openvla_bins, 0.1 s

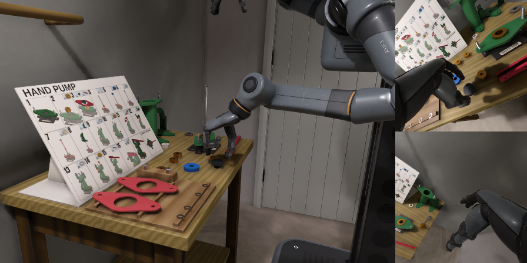R 116 -456 1100, -1 97 26, -91 -12 39, 96, tips 17 -13 122, 29 106 123, 6 107 125, -18 107 121. L 59 62 868, -1 97 25, 97 7 -24, 28, tips 17 -16 124, 26 -77 125, 6 -44 75, -13 -40 67. Base. Camera 326, 1 -97 -26

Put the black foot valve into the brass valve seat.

128 128 128 128 128 128 255 128 128 128 128 128 128 128 128 128 128 128 128 128 133 130 128 128 128 75 128 128 128 128 128 128 128 128 128 128 128 128 128 128 128
